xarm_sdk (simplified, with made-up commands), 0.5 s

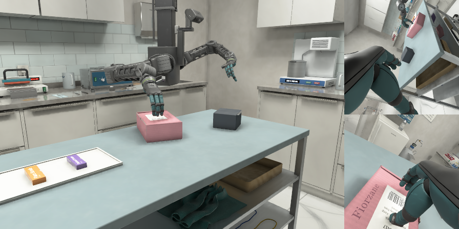R 191 -815 98, 13 -18 -97, 52 -83 23, 63, tips 14 7 124, 21 85 125, 4 84 125, -12 85 122. L 475 -29 181, 38 -45 -81, 34 88 -33, 96, tips 15 12 123, 21 -106 124, 4 -106 125, -13 -107 121. Base. Camera 531 -1852 356, -25 94 -24, 97 26 -1
right.set_servo_cartesian([190.8, -814.6, 97.6, 167.0, -0.7, 32.2])
right.set_gripper_position(558)
right.move_thumb(14.4, 6.7, 124.0)
right.move_index(21.3, 85.0, 124.8)
right.move_middle(3.9, 84.4, 125.2)
right.move_ring(-12.4, 84.6, 121.6)
left.set_servo_cartesian([475.1, -28.7, 180.6, -157.7, 29.4, 170.1])
left.set_gripper_position(850)
left.move_thumb(15.1, 12.4, 122.9)
left.move_index(20.9, -105.6, 124.2)
left.move_middle(4.0, -106.1, 125.1)
left.move_ring(-12.6, -107.1, 121.5)
base.move(0.0, 0.0, 0.0)

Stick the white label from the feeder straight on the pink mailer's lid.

right.set_servo_cartesian([192.5, -818.3, 91.3, 167.0, -0.4, 32.1])
right.set_gripper_position(629)
right.move_thumb(15.7, -1.1, 123.6)
right.move_index(21.3, 84.7, 124.8)
right.move_middle(3.9, 84.4, 125.4)
right.move_ring(-13.1, 84.3, 122.2)
left.set_servo_cartesian([474.9, -26.8, 180.6, -157.8, 29.3, 170.1])
left.move_thumb(15.0, 11.6, 123.2)
left.move_index(21.5, -104.9, 124.3)
left.move_middle(4.1, -105.5, 125.5)
left.move_ring(-12.6, -106.8, 121.7)
base.move(-0.1, -0.1, 0.0)
